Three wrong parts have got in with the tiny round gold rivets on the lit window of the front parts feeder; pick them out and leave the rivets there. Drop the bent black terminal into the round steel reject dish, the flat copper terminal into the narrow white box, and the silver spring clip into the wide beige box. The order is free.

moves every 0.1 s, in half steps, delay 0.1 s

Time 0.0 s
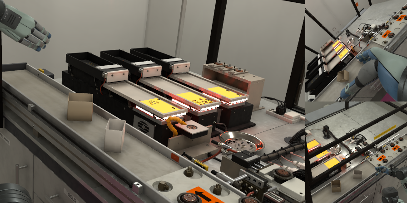C519 R428546501498539592593534488081t513490603i518589604m503590605r489590602l476588586e339589414

hold
Rm500499500
Ri498500500m500484499r500491501l500498501
Ri496500500m500463488r500464495l502480506
Ri496500500m501454468r502447472l505455497
Ri497500500m502466463r502458456l506449473
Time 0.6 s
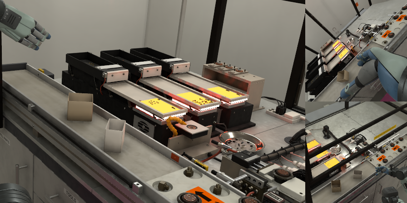C519 R428546501498539592593534488068t513490603i514589604m504551591r489551595l478564591e339589414

Rl503469461
Rl502491469
Rm500499495l500500489
Rt500501500m500500496r500501496l501501496
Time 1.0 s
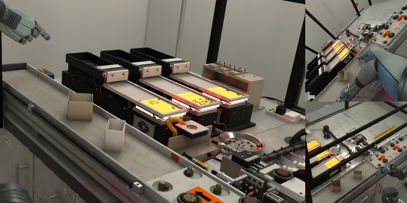C519 R428546501498539592593534488061t513489603i513589604m505536565r491533559l482532552e339589414

R501506506t500508501i500492501
R503518514t500511498i500489497
R507532527499498496500t500513492i500486490r500500499l500500499
R508542543496498493500t500512487i500488487
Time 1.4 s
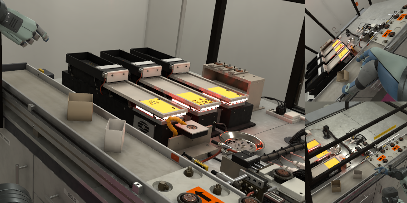C519 R429550504498539592594533488042t513502602i513575601m505537563r491534556l482533550e339590415

R513552561491494490500t500510489i500490491
R516556574488490482500t501511494i501490496
R517550580486488477500t501511498i501491499
R517538578483486473500t501512499i501495499
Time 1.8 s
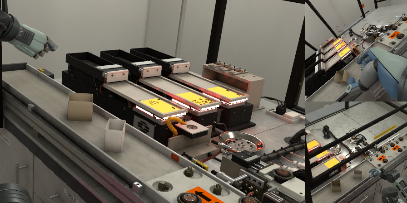C519 R433562520497547588598521492021t514515591i514562592m505537563r491534556l482533550e340586417

R516526574481484472500i501495500
R515520570481484472500t500502500i500499500
R514514565483484473500t500498499i501493498m500500499r500500499l500500499
R515510562481482474500t500497500i500497500m501500500l500499500
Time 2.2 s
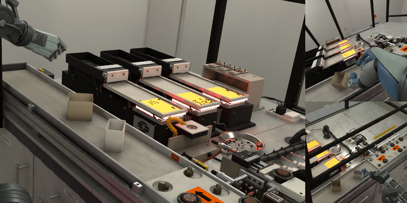C519 R436567535499560580600499502013t514522590i514557591m505537562r491534556l482533550e346577421

R515506562481482474500t500501500i500499500m501500500
R515504562482482476500t500508498i501493498m500500499r500500499l500500499
R517502562482480476500t500503500i500500501m499500500r500500501l500501500
R517500562480478476500t501505499i501495499m499500499r500500499
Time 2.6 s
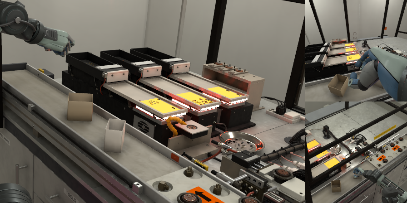C519 R440569549501571570597481518006t514526589i515552590m505536562r491534555l482533549e355566427

R517498560480478478500t500498501i499504501m500500501r500500501
R519498559482480478500
R520498559482478478500
R520498559482476478500
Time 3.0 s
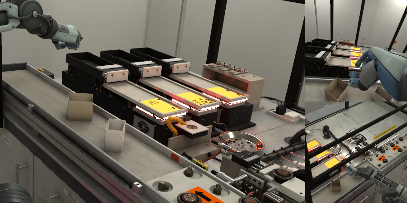C519 R444569562503581559588469537009t514524590i514555591m505536562r491534556l482533550e367555434

R522498558483474480500
R524496558483474481500
R526498557483474481500
R528500555485472481500
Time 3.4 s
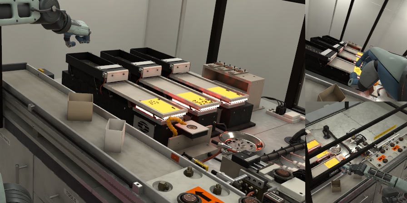C519 R450569575506588548573464557010t514524590i514556591m505536562r491534556l482533550e384545441

R530500555486470483500
R532502554486470485500
R534502554488470484500
R535504551488468486500
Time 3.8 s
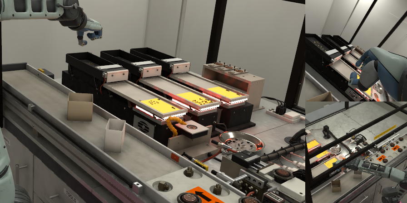C519 R457570586507592540553463576010t514524590i514556591m505536562r491534556l482533550e405538449

R536506547490468486500
R538510544492466485500
R539512542492466485500
R541516541493466487500
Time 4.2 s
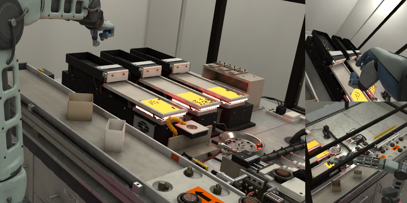C519 R466572596508594534529465589010t514524590i514556591m505536562r491534556l482533550e424535457

R542518537495466487500
R542520531496466484500
R542520527496466484500
R543522525498466484500
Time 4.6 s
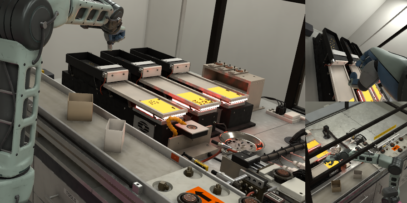C519 R475577604510594533501467594010t514524590i514556591m505536562r491534556l482533550e436536466

R543526523498466484500
R540526521500466482500
R539528517500468482500
R540528513500468482500
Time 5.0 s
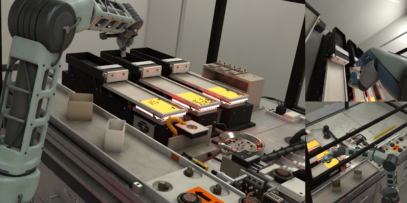C519 R485583609514593535474470592010t514524590i514556591m505536562r491534556l482533550e446538474

R542532510499468480500
R544534510501470479500
R549542509501470479500
R555548507503470479500
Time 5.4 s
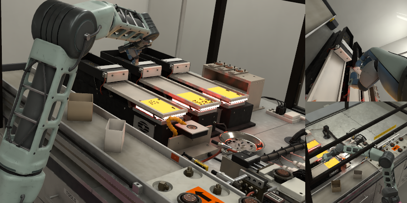C519 R495592611520590538449476583010t514524590i514556591m505536562r491534556l482533550e457541480

R565556505496472484500e574528525
R570562501484478494500
R570562499480486503500
R557552498481494507500
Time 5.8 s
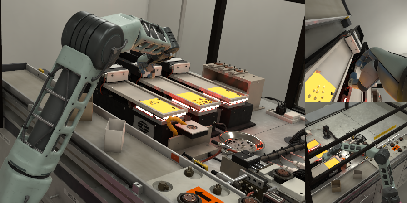C519 R510605612518592534435486574010t514524590i514556591m505536562r491534556l482533550e473549487

R544540495485498506500
R530526495490500502500
R519514495496500501500
R506504499
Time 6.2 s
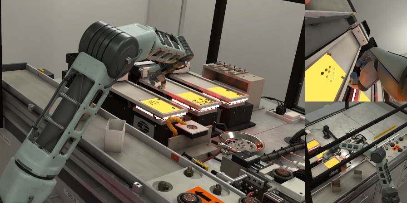C519 R517612611515595527434489575010t514524590i514556591m505536562r491534556l482533550e479553491

hold
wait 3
R498496499
R495494497
hold
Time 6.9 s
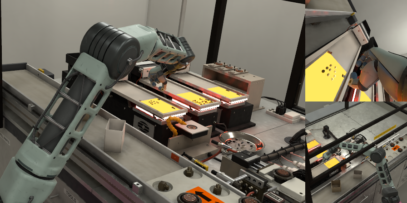C519 R517612611515595527434489574010t514524590i514556591m505536562r491534556l482533550e479553491

hold
R500500500498500500500
R505508503491500504500
R508518506484502510500
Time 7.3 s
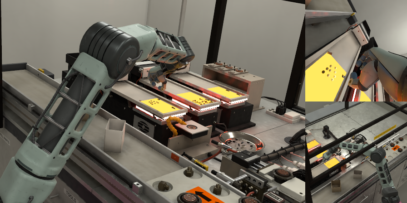C519 R517612611515596526434490575010t514524590i514556591m505536562r491534556l482533550e480554492

R510528508479502513500
R510530508475500514500
R508532506474500512500
R505530505476500512500
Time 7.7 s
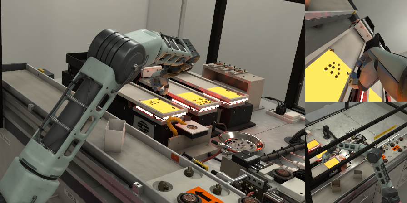C519 R520619613505599509435496576010t514524590i514556591m505536562r491534556l482533550e485561502

R503522503485500508500
R500516502495500503500
R498508499
R498504499
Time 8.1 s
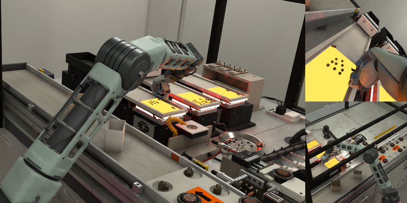C519 R520624613500600500436500576010t514524590i514556591m505536562r491534556l482533550e487564505

R498500499
hold
hold
hold
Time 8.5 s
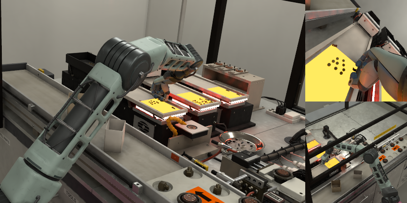C519 R520624613500600500435500576010t514524590i514556591m505536562r491534556l482533550e487564505

R500498500
R500502500
R498504499
R498498499
Ri500500501
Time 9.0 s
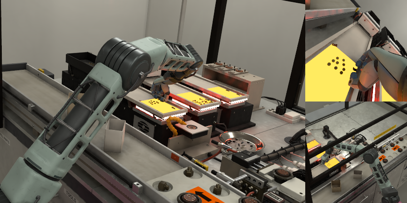C519 R520625613500600500435500576010t514524590i515555591m505536562r491534556l482533550e487564505

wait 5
R500498500
R500498502
hold
R498500500
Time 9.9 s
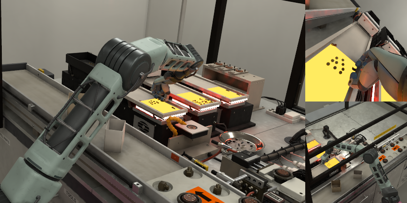C519 R520625613500600500435500576010t514523590i515555591m505536562r491534556l482533550e487565506

hold
Ri499501501
hold
hold
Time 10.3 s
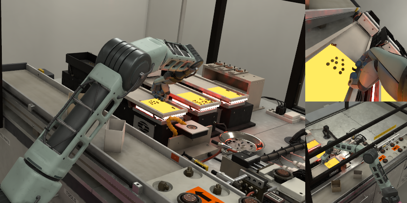C519 R520625613500600500436500576010t514523590i515555591m505536562r491534556l482533550e487565506

hold
Rt500505500i500496501
hold
Ri501495500
Ri501495500
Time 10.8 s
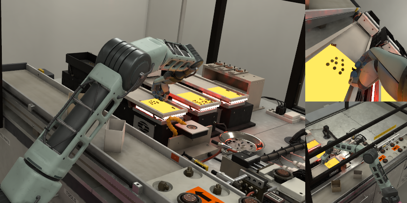C519 R520625613500600500435500576004t515528591i515551592m505536562r491534556l482533550e487565506

Ri501495500
Rt499497500i500496500
Ri500496500
Rt500499500
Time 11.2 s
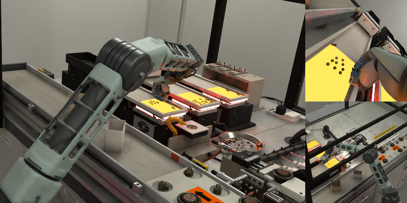C519 R520625613500600500436500576002t515527590i516545591m505536562r491534556l482533550e487565506

Rt500503499i500499499m500500499r500500499l501500499
Rt500504499m500500497r500500498l501500498
Rt500504499i500499499r500500497
R498498499i500499500m500500497l500500498
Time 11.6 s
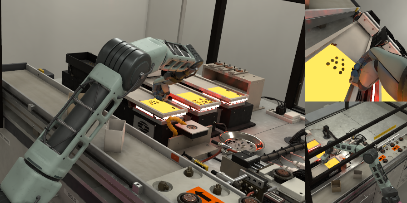C519 R520625613500600500436500576000t515529590i516544590m505537560r492534554l482533548e487565506

Rr500500498
Rm500500498r500501498l500500499
Ri500498500
Rl500500499
R498496499
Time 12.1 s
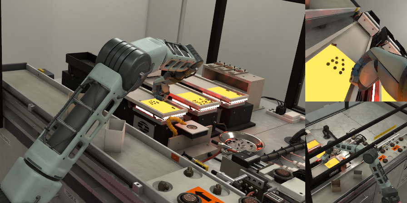C519 R520625613500600500435500576000t515529590i516544591m506537558r492534551l482533547e487565506

R498492499
R500488500
R512480497502500500500
R535470490503500497500
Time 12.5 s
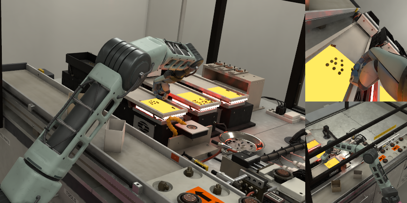C519 R521623613500600500435500576000t515529590i516544591m506537557r492534551l482533546e488565506

R554464485511500493500
R564470482519500487500
R569478481524500482500
R575484480528500479500
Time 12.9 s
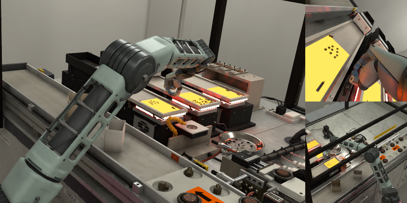C519 R535617610509599513435496576000t515529590i516544591m506537557r492534551l482533546e491564501

R579490479529502476500
R577492479529502474500
R579498477528500473500
R585502477526500471500t500503500i500497499
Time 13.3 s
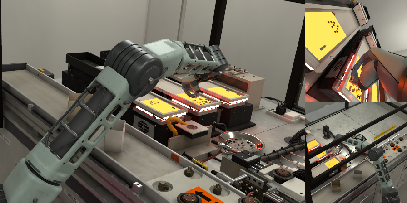C519 R553615606527590533434492575000t515529590i516544591m506537557r492534551l482533546e496563491

R591508478519502477500
R598514478509502486500
R603524477500502490500t500503499i500498499
R600530480496502493500
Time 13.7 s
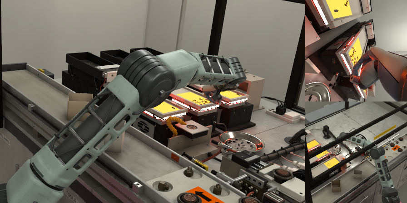C519 R575619602539583540434495575000t515532590i516542591m506536557r492534551l482533546e505570489

R580528483497502495500
R539514491498502499500
hold
hold
